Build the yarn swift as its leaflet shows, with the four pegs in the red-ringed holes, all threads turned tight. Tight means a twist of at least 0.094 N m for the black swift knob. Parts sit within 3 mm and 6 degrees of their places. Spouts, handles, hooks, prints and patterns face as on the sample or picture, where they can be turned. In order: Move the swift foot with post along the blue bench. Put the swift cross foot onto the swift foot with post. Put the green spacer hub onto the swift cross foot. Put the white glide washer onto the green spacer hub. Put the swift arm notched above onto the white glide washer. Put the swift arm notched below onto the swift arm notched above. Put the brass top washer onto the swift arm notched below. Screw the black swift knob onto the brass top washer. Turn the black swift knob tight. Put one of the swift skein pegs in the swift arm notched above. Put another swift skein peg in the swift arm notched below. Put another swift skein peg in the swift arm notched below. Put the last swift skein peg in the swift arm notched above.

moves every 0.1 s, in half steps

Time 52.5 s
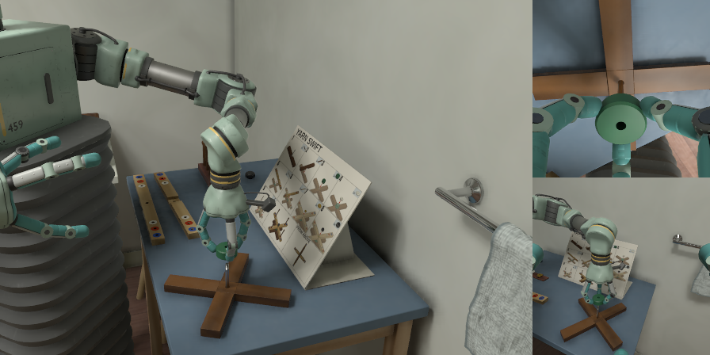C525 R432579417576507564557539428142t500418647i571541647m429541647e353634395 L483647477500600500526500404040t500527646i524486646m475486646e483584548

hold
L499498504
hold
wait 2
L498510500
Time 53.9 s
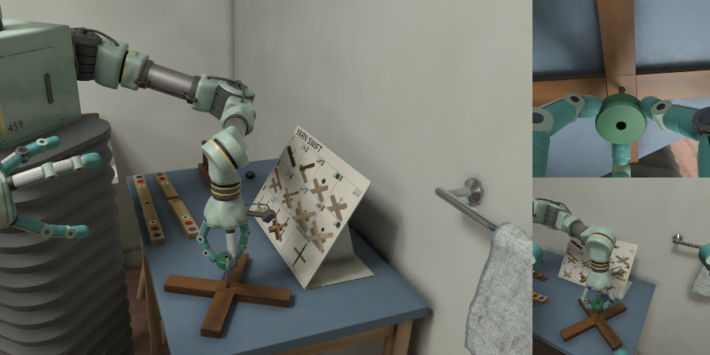C525 R432579417576507564557539428142t500418647i571541647m429541647e353634395 L483653478500600500526500404040t500527646i524486646m475486646e482587548

hold
hold
L499510502
L500524502
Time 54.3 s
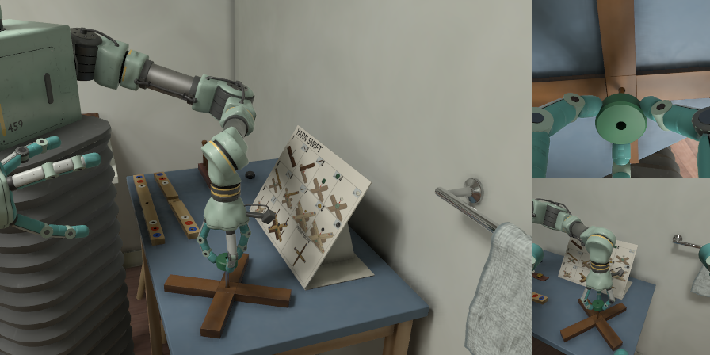C525 R432579417576507564557539428142t500418647i571541647m429541647e353634395 L483654478500600500526500404040t500527646i524486646m475486646e482588548

L499542502
L499550502
L499554502
L500546500
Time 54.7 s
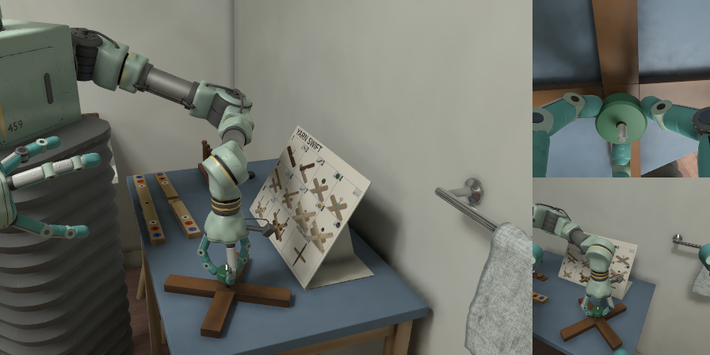C525 R432579417576507564557539428142t500418647i571541647m429541647e353634395 L483663478500600500526500404040t500527646i524487646m476486646e481592547

L500534500498500499500
L499526502t500491497i489506496m511507496
L499514502t500497499i496502499m504502499
Lt500501500i501500500m499500500
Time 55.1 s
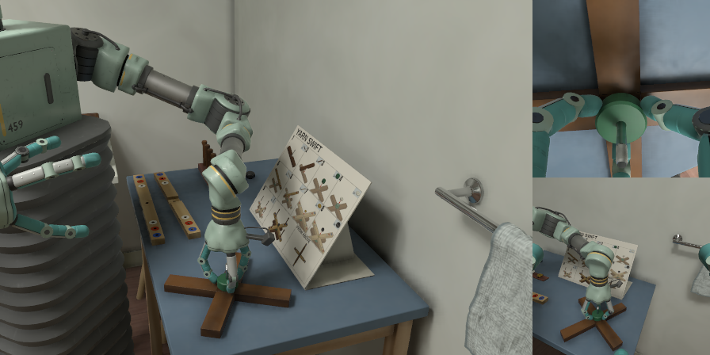C525 R432579417576507564557539428142t500418647i571541647m429541647e353634395 L483667478501600499526499404041t500528646i525486646m475485646e479595547

Lt500502500i502499500m498499500
Lt500503500i503499500m498499500
Lt500504500i503498500m497498500
Lt500505500i504497500m496497500
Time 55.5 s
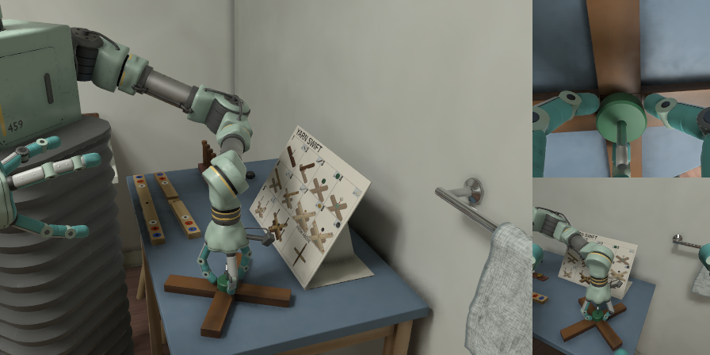C525 R432579417576507564557539428142t500418647i571541647m429541647e353634395 L483667478501600499526499404049t500532646i528485646m472484646e479596547

Lt500504500
Lt500503500i503498500
hold
Lm499500500
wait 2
L499480502i499500500m501500500
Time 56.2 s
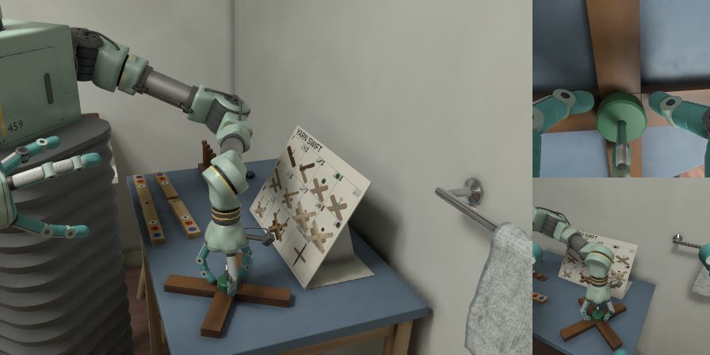C525 R432579417576507564557539428142t500418647i571541647m429541647e353634395 L483667478501600499526499404057t500536646i532482646m469482646e479596547

L499458502t500496499i494503499m505503499
L499420502t500497500i498501500m502501500
L499392504t500497500i497502500m503502500
L501374520501498498500t500493499i491505498m509505498
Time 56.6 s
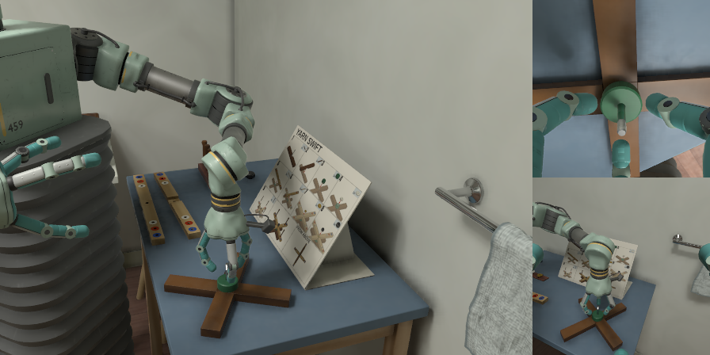C525 R432579417576507564557539428142t500418647i571541647m429541647e353634395 L483657478501600499526499404050t500533646i528484646m472483646e482589548

L504370540501494496500t500499500i498501500m501501500
L511382569501490489500t500494499i493504498m507504498e513430561
L515398591501486487500t500503501i504498501m496498501
L520418611500484484500
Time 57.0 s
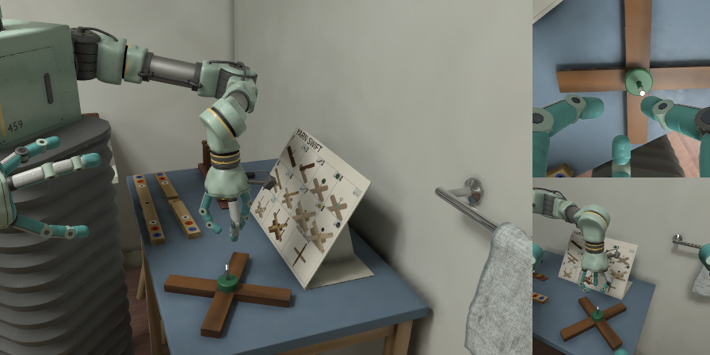C525 R432579417576507564557539428142t500418647i571541647m429541647e353634395 L485638486506600500531498405038t500529646i523487645m477487645e484577557

L522430620499482482500i505497502m495497502
L524444628499482480500
L525454630499482480500
L525464634499480480500
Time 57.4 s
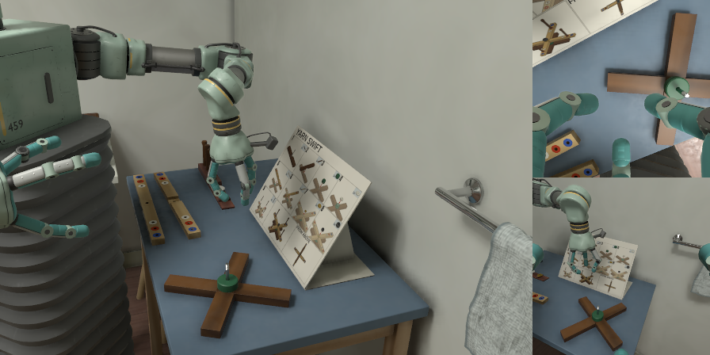C525 R432579417576507564557539428142t500418647i571541647m429541647e353634395 L489628507517599500540493408048t500532646i528484647m472484647e481570577

L525472634499480480500
L525480634499480480500
L525486634498480478500
L526492636497480478500
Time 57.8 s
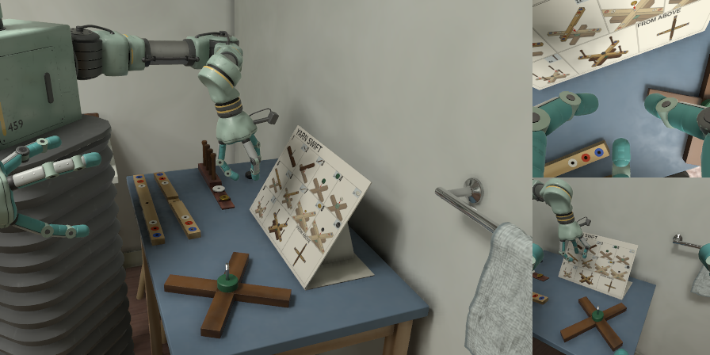C525 R432579417576507564557539428142t500418647i571541647m429541647e353634395 L494624529528596501549487414049t500532646i528484647m472484647e471566598

L524500634497482478500
L523510624497484480500
L519520609498486482500
L513526577497488486500
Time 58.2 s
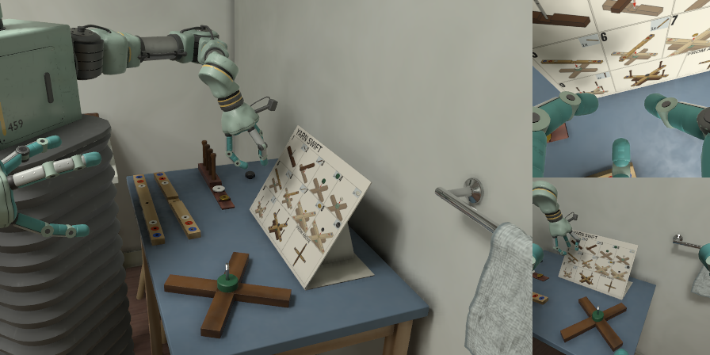C525 R432579417576507564557539428142t500418647i571541647m429541647e353634395 L498625550539592503555479419049t500532646i528484647m472484647e456566615

L508526548
L502518522
L500508508
hold
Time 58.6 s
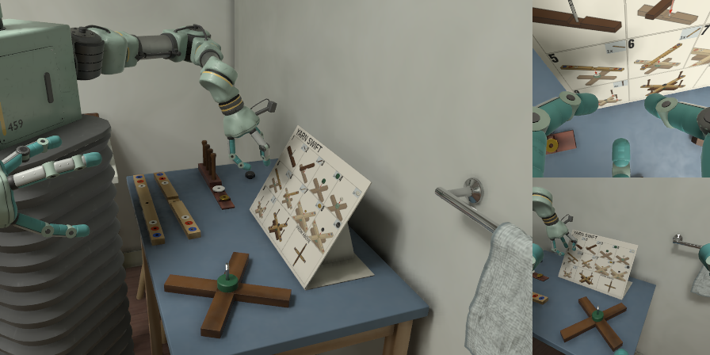C525 R432579417576507564557539428142t500418647i571541647m429541647e353634395 L500629556542591503557476421049t500532646i528484647m472484647e451566620

hold
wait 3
L497496497
hold
hold
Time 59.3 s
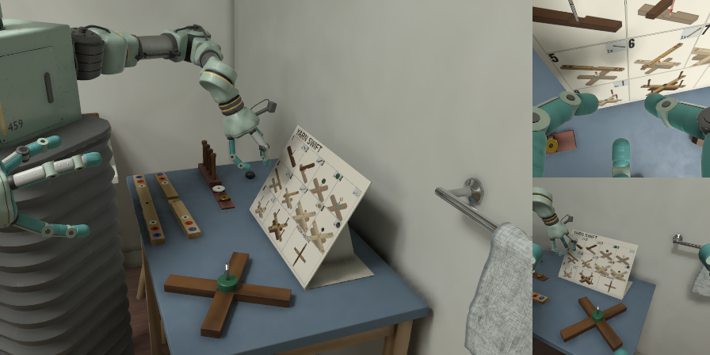C525 R432579417576507564557539428142t500418647i571541647m429541647e353634395 L500629556542591503557476421049t500532646i528484647m472484647e451566619

hold
hold
B500496498
B501483494
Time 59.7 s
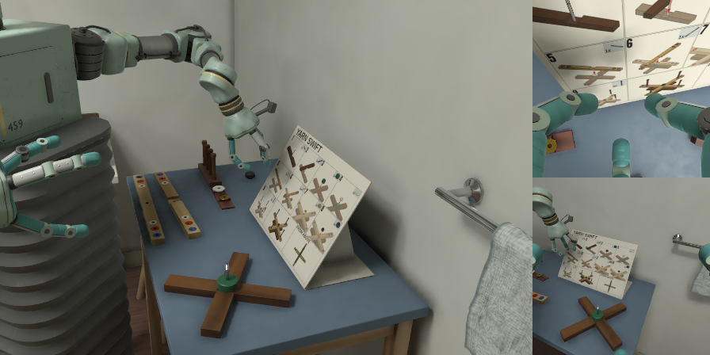C525 R432579417577507564557539427142t500418647i571541647m429541647e353634395 L500629555542591502556476421049t500532646i528484647m472484647e452566619

L497496497 B502468489
B503456485
B503453483
B502460486
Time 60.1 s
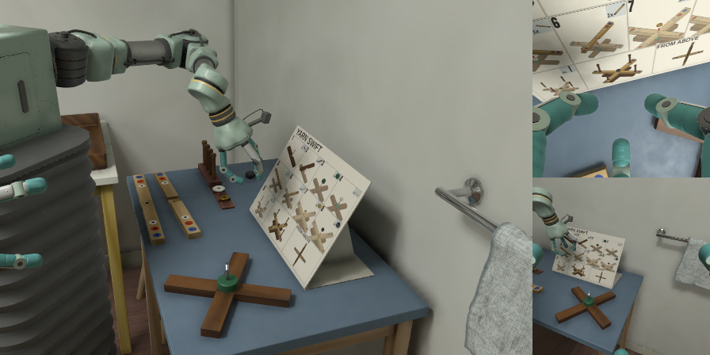C525 R420580394579507560554539425142t500418647i571541647m429541647e342634380 L495628529542591501553477418049t500532646i528484647m472484647e451566599

B501475491
hold
hold
hold
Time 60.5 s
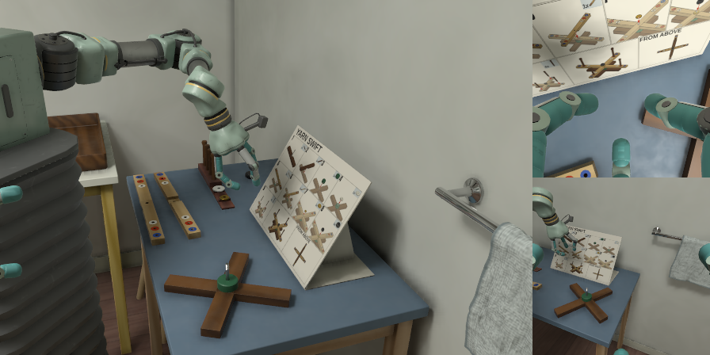C525 R418579393580507560553539424142t500418647i571541647m429541647e339634374 L494629527542591501552476418049t500532646i528484647m472484647e449566593

hold
hold
hold
hold
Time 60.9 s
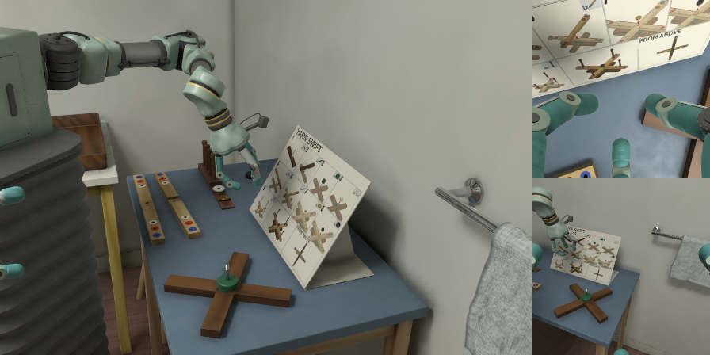C525 R418580391580507560553539425142t500418647i571541647m429541647e338634375 L494629525542591501552476418049t500532646i528484647m472484647e450566592

hold
hold
hold
hold
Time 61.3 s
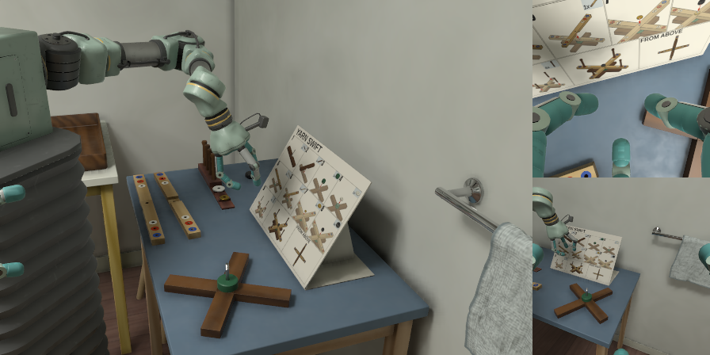C525 R418579392580507560553539425142t500418647i571541647m429541647e338634374 L494629526542591501552476418049t500532646i528484647m472484647e449566593

hold
hold
L497496503505500503500
L496498509510498508500
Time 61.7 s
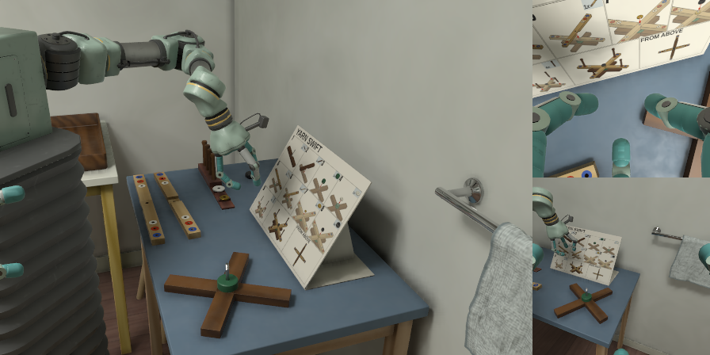C525 R418579392580507560553539425142t500418647i571541647m429541647e339634374 L494629526541591502552478418049t500532646i528484647m472484647e450566592

L494498518518498516500
L492498525524498523500
L491498529530498530500
L488498534533496531500
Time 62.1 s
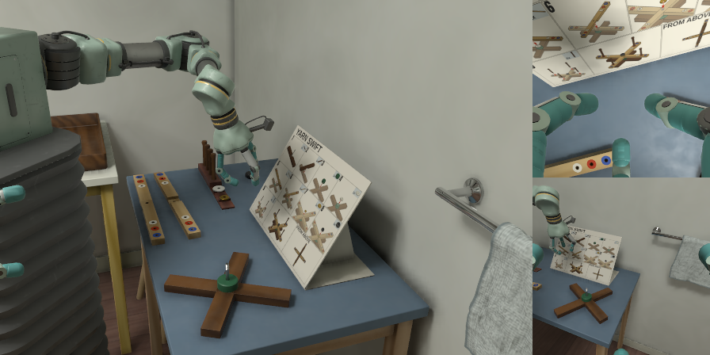C525 R418579392580507560553539425142t500418647i571541647m429541647e339634374 L492629531529595515555496417049t500532646i528484647m472484647e453566589

L486498536535496532500
L486498541533496533500
L487500545534496535500
L486502549532498535500
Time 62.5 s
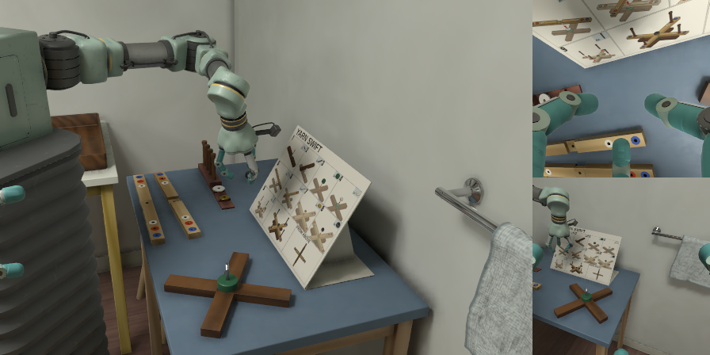C525 R418579392580507560553539425142t500418647i571541647m429541647e339634374 L490630538510594533555523420049t500532646i528484647m472484647e458565584

L483502556532498535500
L480504561530498536500
L477506574526500537500e507480494
L474508587521500536500
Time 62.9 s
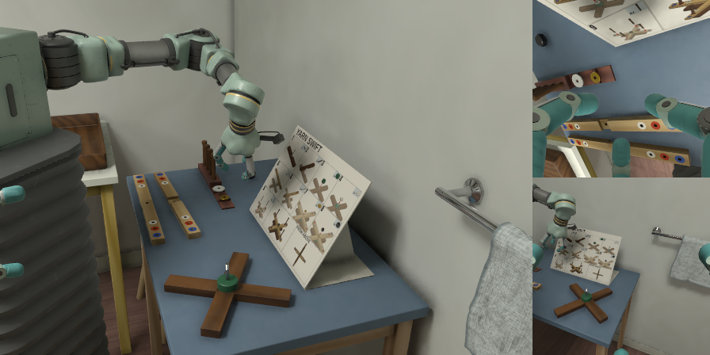C525 R418579392580507560553539425142t500418647i571541647m429541647e338634374 L486631549491587548548546425049t500532646i528484647m472484647e460563582

L470512602513502534500
L465516614502504531500
L460522621492506525500
L461524623485506520500
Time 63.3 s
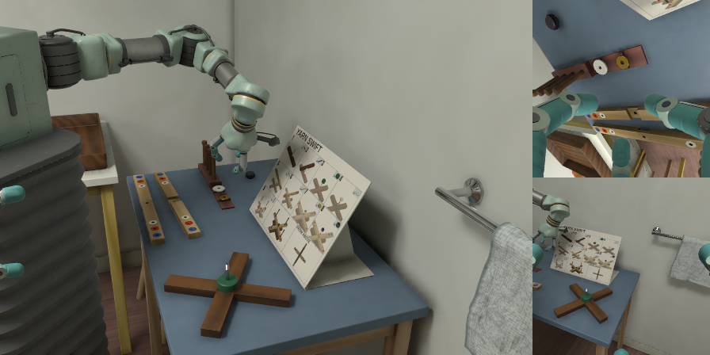C525 R418579392580507560553539425142t500418647i571541647m429541647e338634375 L481634568477584549538554425049t500532646i528484647m472484647e453562589

L462528619478506510500
L464528610469506500500
L467530597465508490500
L471530588461508485500
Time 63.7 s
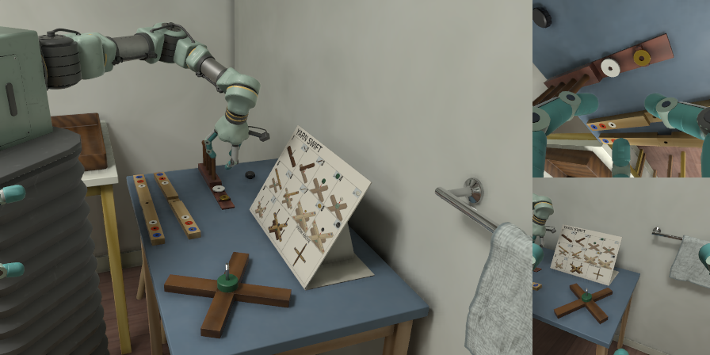C525 R418579392580507560553539425142t500418647i571541647m429541647e338634375 L475639585478591534534540415049t500532646i528484647m472484647e436562603

L472534577460508481500
L474538570459506477500
L477546564461506475500e394516539
L480554559463504474500e404528528
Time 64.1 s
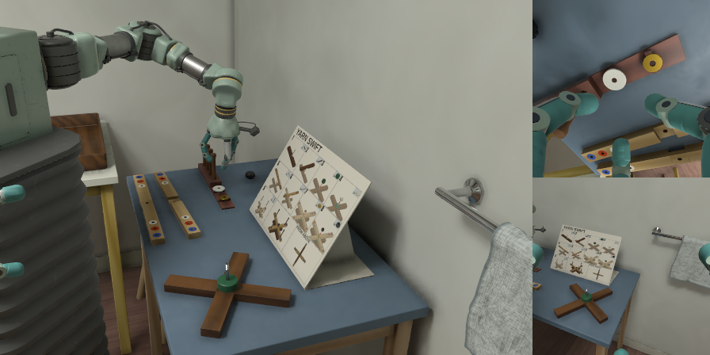C525 R418579392580507560553539425142t500418647i571541647m429541647e339634375 L471647596491599513534516407049t500532646i528484647m472484647e417563611

L483568548470504479500
L488572534477504483500
L492566518487502489500
L494548510
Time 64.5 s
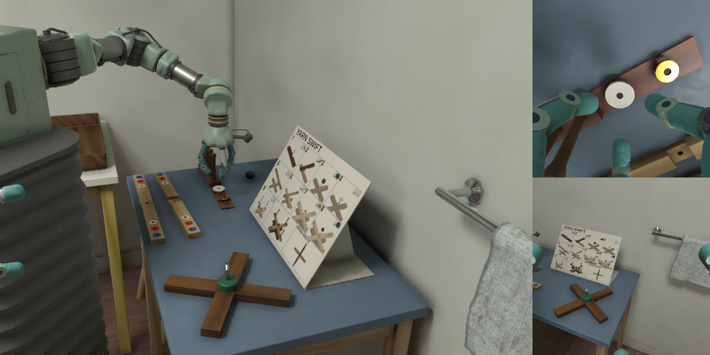C525 R418579392580507560553539425142t500418647i571541647m429541647e338634375 L470658602499600501534501406049t500532646i528484647m472484647e409567613

L497526503497500497500
hold
hold
hold
hold
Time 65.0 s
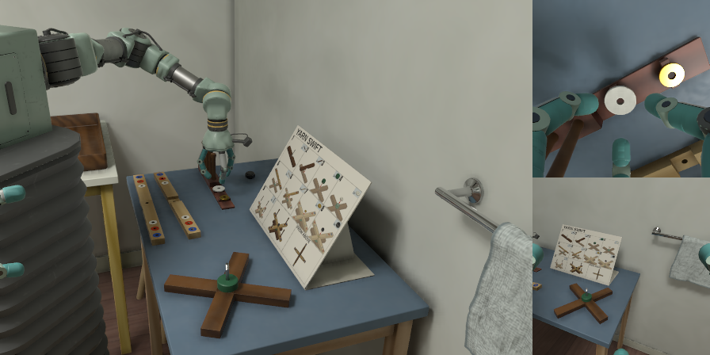C525 R418579392580507560553539425142t500418647i571541647m429541647e338634375 L470661602500600500533500406049t500532646i528484647m472484647e409568613

hold
L498510499
L496522499
L496538501
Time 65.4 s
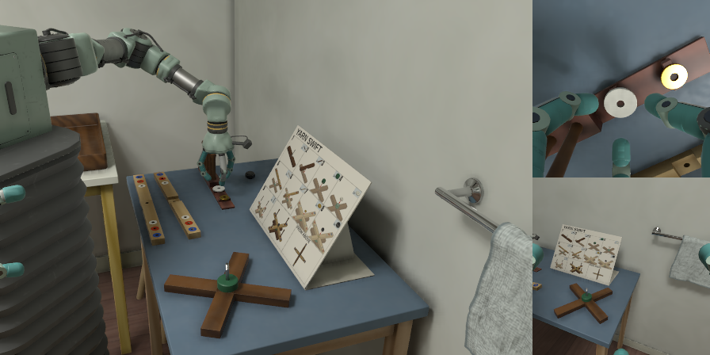C525 R418579392580507560553539425142t500418647i571541647m429541647e338634375 L470663602500600500533500406049t500532646i528484647m472484647e409569613

L496544501
L496542501e533496492
L498532500e529492493
L498518499e521494495
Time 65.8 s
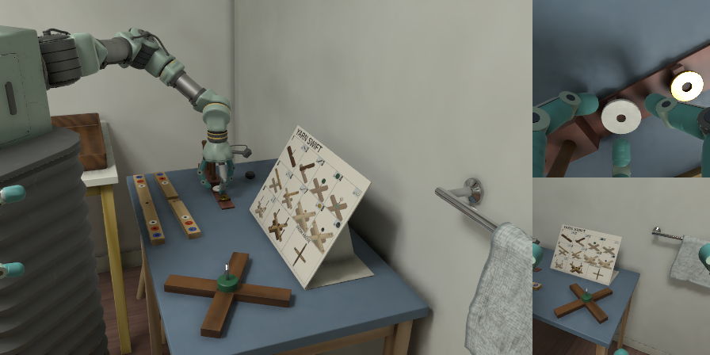C525 R418579392580507560553539425142t500418647i571541647m429541647e338634375 L469670602500600500533500406049t500532646i528484647m472484647e414568612

Le510498498
L496500499
Lt500496500i496502500m504502500
Lt500488500i490506500m510506500
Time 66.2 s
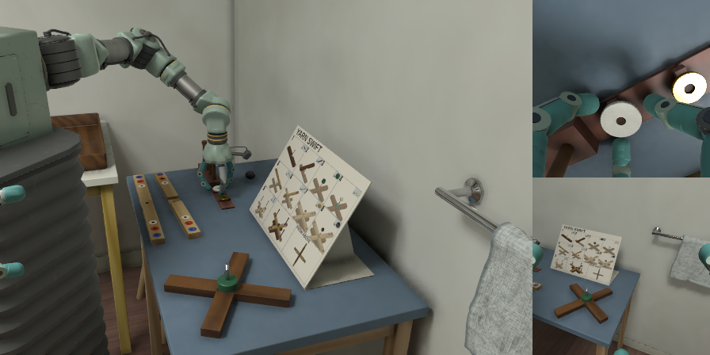C525 R418579392580507560553539425142t500418647i571541647m429541647e338634375 L469671602500600500533500406044t500530646i526485647m474485647e415568612

Lt500497500i496503499m504503499
Lt500498500i498501500m502501500
Lt500497499i496502499m504502499
Lt500492498i490505497m510505497
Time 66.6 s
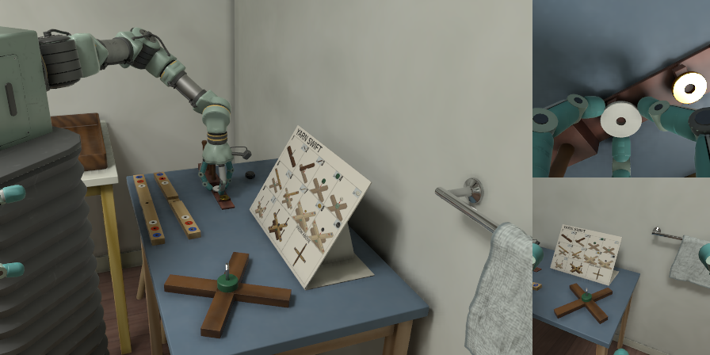C525 R418579392580507560553539425142t500418647i571541647m429541647e338634375 L469671602500600500533500406034t500525646i522488647m478487647e415568612

Lt500489496i486508494m514508494
Lt500489496i486508493m514509493
hold
hold
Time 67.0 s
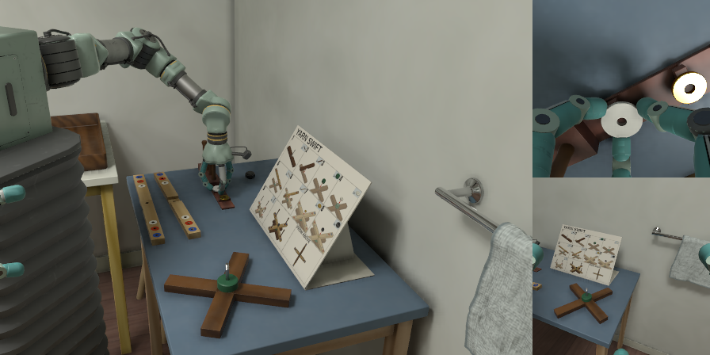C525 R418579392580507560553539425142t500418647i571541647m429541647e338634375 L469671602500600500533500406032t500524646i520489646m479488646e415568612

L498480499e502486501
L499460496502500501500
L500436484508500508500
L500420469516498515500
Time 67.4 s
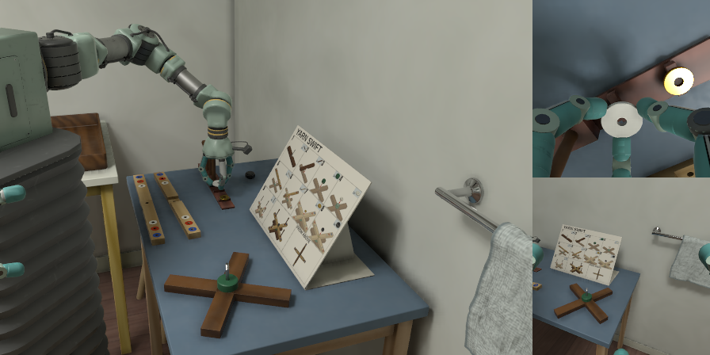C525 R418579392580507560553539425142t500418647i571541647m429541647e339635374 L469665601498600502534503406032t500524646i520489646m479488646e414566612

L504424451526496520500
L505436439533494525500
L509450428537492526500
L509458421539492525500
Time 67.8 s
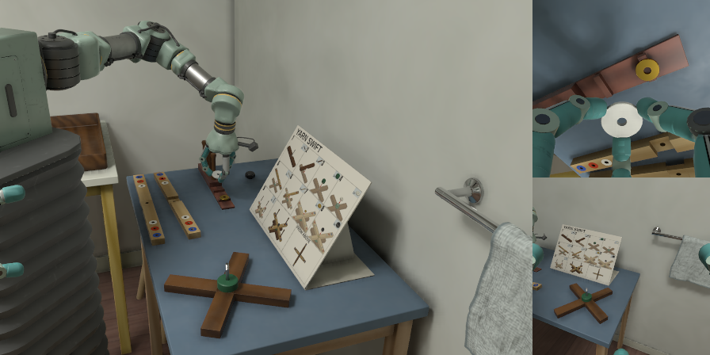C525 R418579392580507560553539425142t500418647i571541647m429541647e339634374 L470655592484597519535524409032t500524646i520489646m479488646e423563609

L508462416542492520500
L507466412543492516500
L505470404544494512500
L507472397543494508500e621508408
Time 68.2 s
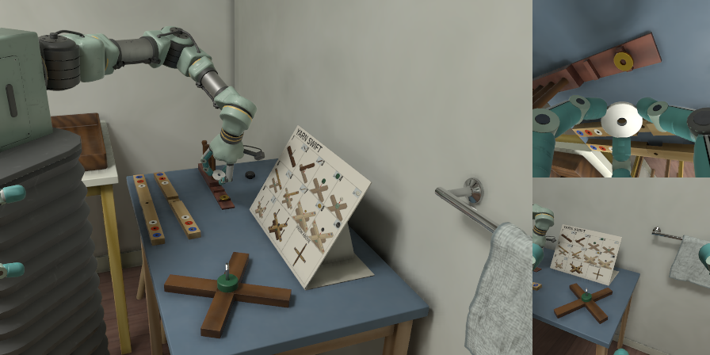C525 R418579392580507560553539425142t500418647i571541647m429541647e339634374 L472649578475588541535548419032t500524646i520489646m479488646e441565600

L508474391544494501500e622502393
L509472386540496494500e613502385
L507474381535496485500
L506478377530498478500
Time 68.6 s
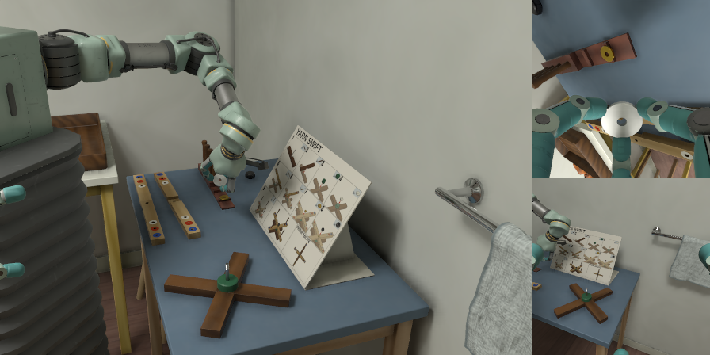C525 R418579392580507560553539425142t500418647i571541647m429541647e338634375 L474645559476577559539563433032t500524646i520489646m479488646e459565582

L507482372522498472500
L507482372515500469500e569498382
L507484370508500467500e561490382
L507486372504500466500e552492380
